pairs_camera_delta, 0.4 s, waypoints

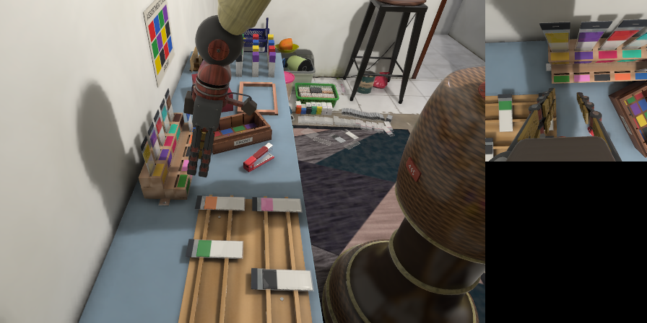R -98 -4 710, -21 73 65, 3 -66 75, 47. Camera 553, 0 -76 -65

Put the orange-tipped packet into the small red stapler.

position x=+0 y=+51 z=-33 rotation rx=-0.4 ry=+11.7 rz=-12.7
